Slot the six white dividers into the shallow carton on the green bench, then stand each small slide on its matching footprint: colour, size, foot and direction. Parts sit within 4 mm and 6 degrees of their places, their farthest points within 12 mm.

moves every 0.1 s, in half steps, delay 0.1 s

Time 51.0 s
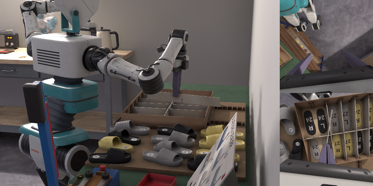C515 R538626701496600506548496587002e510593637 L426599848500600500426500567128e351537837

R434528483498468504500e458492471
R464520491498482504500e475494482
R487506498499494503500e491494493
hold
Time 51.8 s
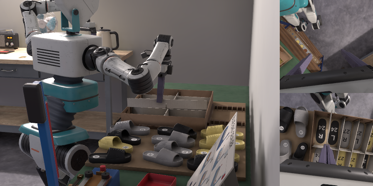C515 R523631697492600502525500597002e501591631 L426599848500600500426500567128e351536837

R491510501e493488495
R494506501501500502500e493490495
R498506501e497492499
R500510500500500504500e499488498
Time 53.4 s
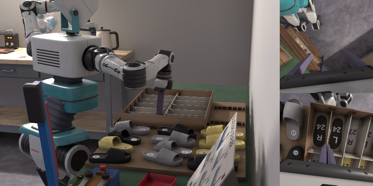C515 R522647697490599503524500597002e496586628 L425599848500600500426500567128e351537837

R500500500
hold
hold
hold
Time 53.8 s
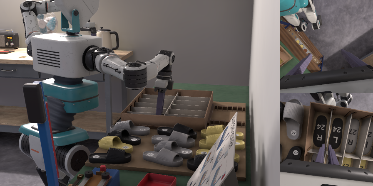C515 R522647697489599503524500597015e497586628 L425599848500600500426500567128e351537837

hold
hold
R504464500e506508503
R509430492500502500540
R522432466501516497540e480488489
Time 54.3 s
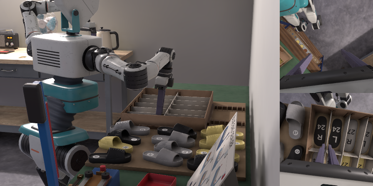C515 R523642697489599503525500597015e497586628 L426599848500600500426500567128e351537837

R536452435500532496540e446468476 Le500500500
R548474407500546496540e425458470
R557488392500554493540e423468476
R561496386497556490529e436488482
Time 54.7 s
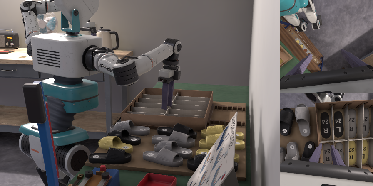C515 R531633681493600506549499587049e488581624 L426599848500600500426500567128e351537837

R561498386497556490500
R561500386495556491500
R561502383493556492500e482492497
R561500383493556492500e495500499
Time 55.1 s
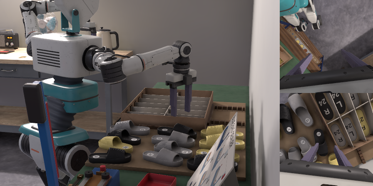C515 R544633656501600505581496559067e477579621 L426599848500600500426500567128e351537837

R561500383493556492500e505496501
R560502381491556493500e514492504
R559500382491556493500e529496506
R560500384490556494500
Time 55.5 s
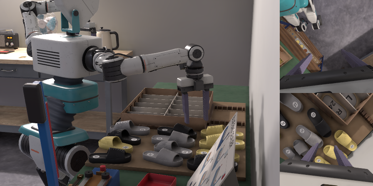C515 R556632630506600499598494521067e478578622 L425599848500600500426500567128e351537837

R560502384490556494500
R558506385488556495500
R555510389489554497500e574502528
R545520411492542498500
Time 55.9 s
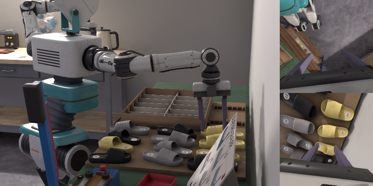C515 R568633605506599490598492480067e489575625 L425599848500600500426500567128e351537837

R534528439492530498500
R519522466495516499500
R508508490497506499500
R503502501
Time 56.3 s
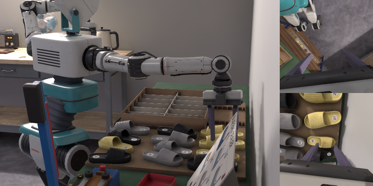C515 R574637593504599486592491461067e501577630 L426599848500600500426500567128e351536837

hold
R502504499
R502522496
R503544494
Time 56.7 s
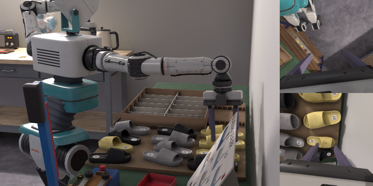C515 R574638593505599485592490461067e501577630 L425599848500600500426500567128e351536837

R505548493
R504536495
R502520499
R500508500
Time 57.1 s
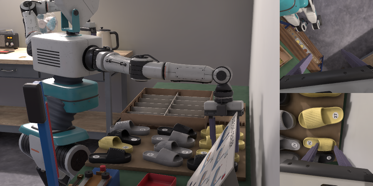C515 R575647592505599485592490461067e502579631 L426599848500600500426500567128e351536837

hold
hold
R500500500500500500483
hold
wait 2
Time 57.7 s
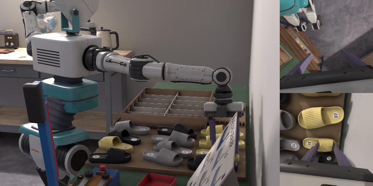C515 R575648592505599485592490461061e502580631 L426599848500600500426500567128e351536837

R499500498499500498494
hold
hold
hold
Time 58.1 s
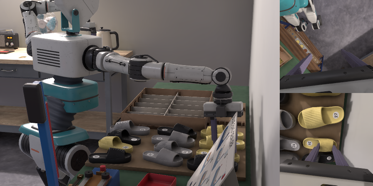C515 R574647592505599485592489461054e501580631 L425599848500600500426500567128e351536837

hold
R503500501500500500500
hold
R500500500
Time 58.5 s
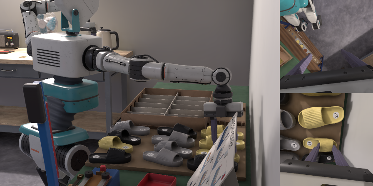C515 R575647592505599485592490462054e502580631 L425599848500600500426500567128e351536837

hold
R499488498
R500464500
R500438500
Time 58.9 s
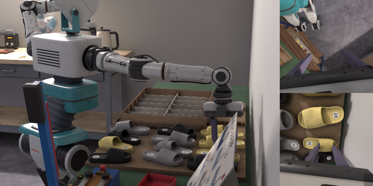C515 R575647592505599485592490462054e502579631 L426599848500600500426500567128e351536837

R500414500e507482508
R496414516
R487436549
R478460580498498501500
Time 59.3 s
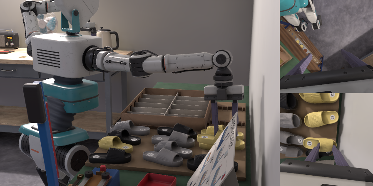C515 R574630593505599485592490461054e502575631 L426599848500600500426500567128e351537837

R471480605500496500500
R469494618503496501500e458504480
R468500623e474508487
R468502623504498502500e480490493
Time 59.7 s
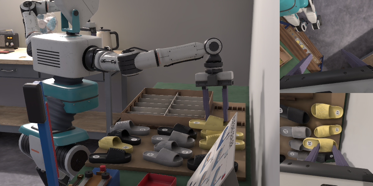C515 R569625614506598484592488464054e491573626 L425599848500600500426500567128e351537837

R466502624503496501500e487480498
R466502624503496501500e499484503
R468502623e509480507
R468502623502496503500
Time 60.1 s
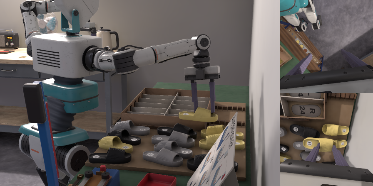C515 R562625640506599484593488466054e488571625 L425599848500600500426500567128e351537837

R468502623
R469500625503496501500e542496520
R468500623e547492526
R467502621501498502500
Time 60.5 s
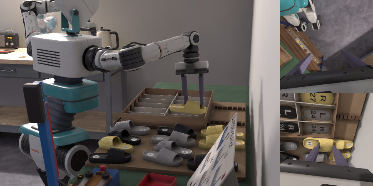C515 R556625667506599485594489468054e495568629 L426599848500600500426500567128e351537837

R468502623501496502500
R470502622
R469502620503496501500
R472500602
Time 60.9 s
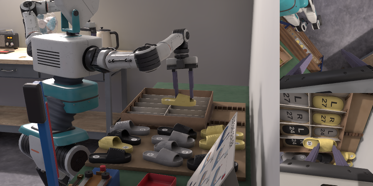C515 R549625693506599485595489470054e511573638 L426599848500600500426500567128e351537837

R484500567
R491502540
R492500530e520512526
R492500530500498500500e519498524 Le498498501
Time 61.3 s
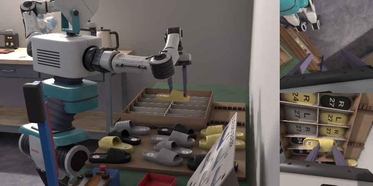C515 R544625709506599486595490471054e524582649 L426599848500600500426500567128e351537837

R492500530e514496524
R491498533e517496529
R491498533e519494528 Le500500500
R486502552501498502500e525496546
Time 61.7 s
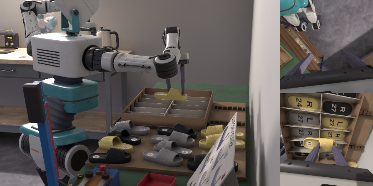C515 R543625716507599486595489472054e527582655 L426599848500600500426500567128e351536837

R477500588e539492579
R471500612500496500500e546488603
R469498620e539474614
R467502621502496499500e525452610
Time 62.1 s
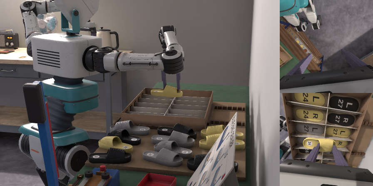C515 R538625733506599485596490474054e535580671 L426599848500600500426500567128e351537837

R469506620503496501500e512440604
R473516604e503454593
R481526578503498501500e500482572
R490526546e499498542
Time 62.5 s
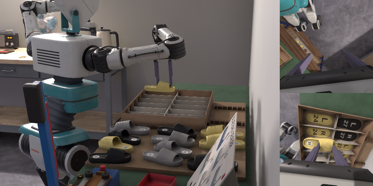C515 R532627758507599485596490476054e539569694 L425599848500600500426500567128e351537837

R497514518
hold
R500500500
hold
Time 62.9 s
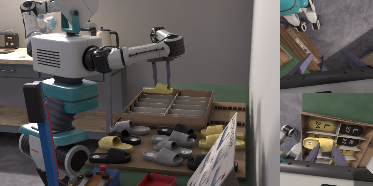C515 R530630764507599486597490476054e539569700 L426599848500600500426500567128e351537837

R500512500
R498532501
R498552501501502502500
R498562501
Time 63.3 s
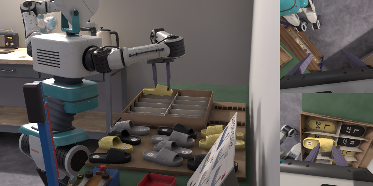C515 R530633764507599486597490476054e539571700 L425599848500600500426500567128e351537837

R500556500
R500540500
R500526500500498500514
R500516500
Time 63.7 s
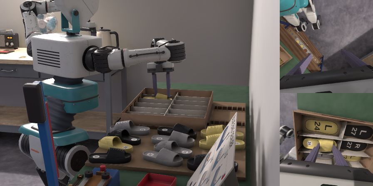C515 R530645764506599486596491475054e540575699 L426599848500600500426500567128e351537837

hold
R500502500
hold
hold
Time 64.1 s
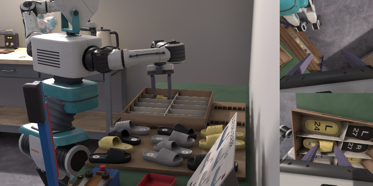C515 R530647764506599486597491476068e540576700 L426599848500600500426500567128e351537837

hold
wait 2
R499464505
R498430504500506500508
R508430474501528502500
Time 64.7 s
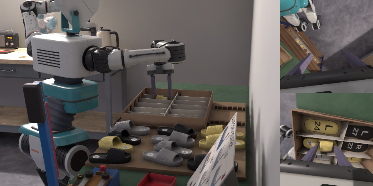C515 R530644764506599486597491476068e540575700 L426599848500600500426500567128e351537837

R524452435503552501500
R536474403503572501500e491498394
R541490388503586501500e481506381
R543498384503592501500
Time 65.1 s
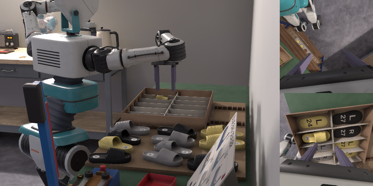C515 R534633752501599487582492444076e539572686 L426599848500600500426500567128e351537837

R543500384503592498500
R545500383502590496500
R546500385501590497500
R548500384501592497500
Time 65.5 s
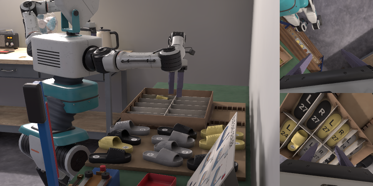C515 R544632727494600493527495404076e530578660 L426599848500600500426500567128e351537837

R548500384501592497500
R548500384500590496500
R548500384500590496500
R550500383497592495500e453522460
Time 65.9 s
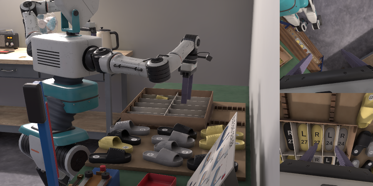C515 R554632702493600499459497409076e517585643 L426599848500600500426500567128e351537837

R550500383497592495500e456516465
R550502383497590495500e461494469
R549502381495590496500e470478476
R550504383495590496500
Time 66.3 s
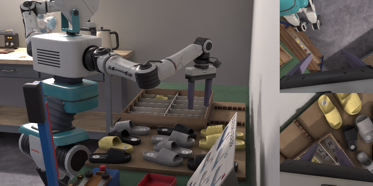C515 R565633676497600502410498456076e507587634 L426599848500600500426500567128e351537837

R550508387495586496500
R540520410496570498500
R527528440496548498500
R515520470496524498500
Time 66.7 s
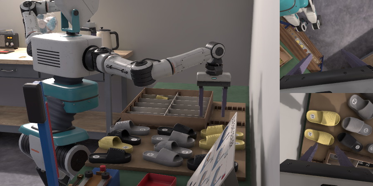C515 R574635652499600502402499518076e504584632 L426599847500600500426500567128e351537837

hold
R500502500
hold
R501504502
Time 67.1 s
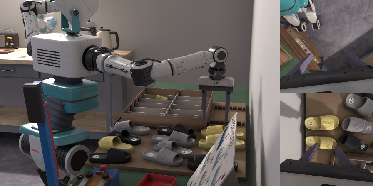C515 R576637648500600500404500528076e504584632 L426599848500600500426500567128e351537837

R501524502
R501546502
R500546500
R500534500500500500482
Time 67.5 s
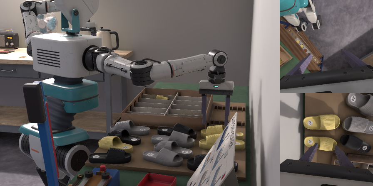C515 R576643648500600500404500528076e503584631 L426599848500600500426500567128e351537837

R500520500
hold
hold
hold
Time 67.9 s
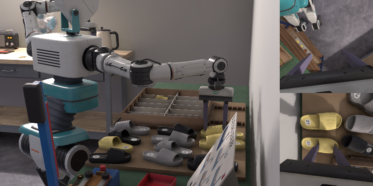C515 R576647648500600500404500528061e503584631 L425599848500600500426500567128e351537837

R500502500500500500494
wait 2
R500476500e504508502
R500446500
R500420500
R500410504500494500500
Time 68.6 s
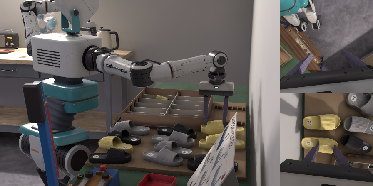C515 R576640648500600500404500528061e503585632 L426599848500600500426500567128e351537837

R500426528500470500500e518476510 Le502500499
R496452553498444501500e514466513
R494474573498424501500e513474511
R493488583501414502500e521492516
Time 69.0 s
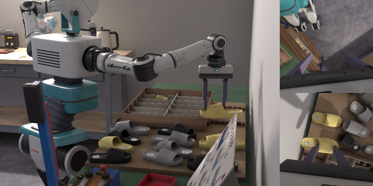C515 R575626656500600499400500499061e506580634 L425599848500600500426500567128e351537837

R495496586503410501500
R495500586500410500500
R492500586500410500500
R492500586501410502500
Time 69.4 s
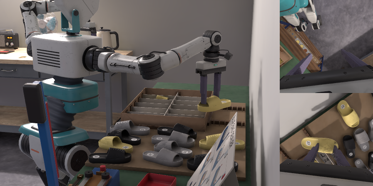C515 R574625675500600499423499436061e512579638 L426599848500600500426500567128e351537837

R494500585503410501500
R494500585502410499500
R494500585500410500500
R494498585500410500500
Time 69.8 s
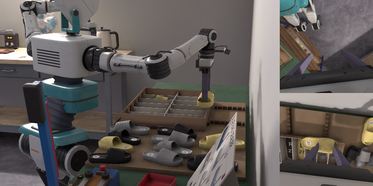C515 R573625693500600499481500402061e519580644 L426599848500600500426500567128e351537837

R494500585503410501500
R494500585503410501500
R494500585500410500500e535502551 Le500500500
R492502586500410500500
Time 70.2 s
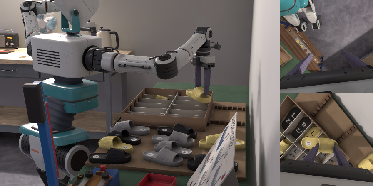C515 R571625712500600500547500412061e527582654 L426599848500600500426500567128e351537837

R493504587502410499500
R495512582502414499500
R496520568502430499500
R496526549500448500500
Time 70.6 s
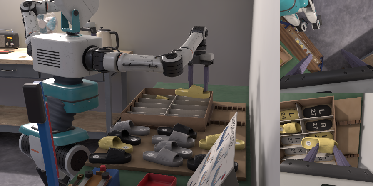C515 R570626730500600500591500458061e534583667 L426599848500600500426500567128e351537837

R498518524500472500500
R500506507
hold
hold
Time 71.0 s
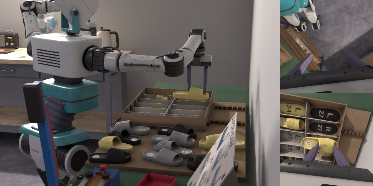C515 R570630735500600500597500475061e536584671 L426599848500600500426500567128e351537837

R500522500
R502546499501500502500
R501560497
R500560500
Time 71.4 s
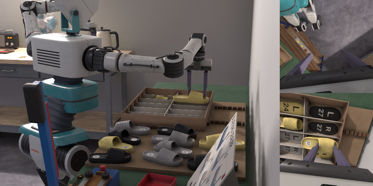C515 R570636735500600500597500475061e535585670 L426599848500600500426500567128e351537837

R500548500
R500534500499500498514
R500520500
R500510500
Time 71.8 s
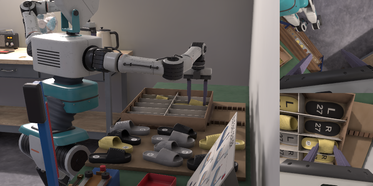C515 R570646735500600500597500475061e535588669 L426599848500600500426500567128e351537837

R500504500
hold
hold
R500462500
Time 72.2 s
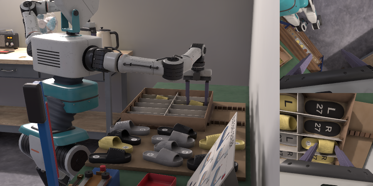C515 R570647735500600500597500475075e535588669 L426599848500600500426500567128e351537837

R500430496501504502500
R500432468500526500500
R500454433500550500500
R501474407500570500500
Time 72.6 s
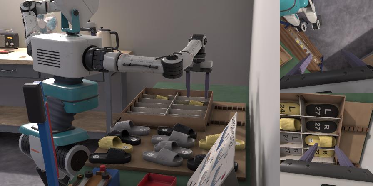C515 R570635730500600500593500462075e534586668 L425599848500600500426500567128e351537837

R502488392500582500500
R502496388498586501500
R502500388499586503500
R503500390500586500500
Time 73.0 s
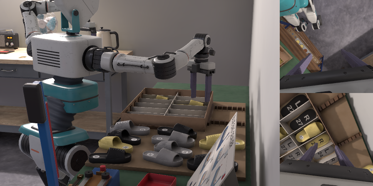C515 R570632707500600500554500416075e525582652 L426599848500600500426500567128e351537837

R502500388500586500500e447488441
R500500389500586500500e444492447
R503502390500586500500e446490455
R502502388498584501500e450492462
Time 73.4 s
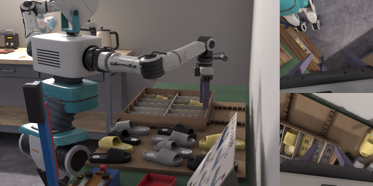C515 R570632682500600501492501400075e513580638 L426599848500600500426500567128e351537837

R502500388498584501500
R503500390498586501500
R502500388498586501500
R500500389497586499500e466496481
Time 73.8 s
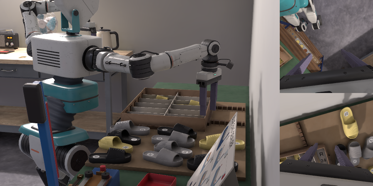C515 R570632658500600501433500426075e503577631 L426599848500600500426500567128e351537837

R500500389497586499500e476502486
R503506390500584500500
R502512392500582500500
R501520414497566499500
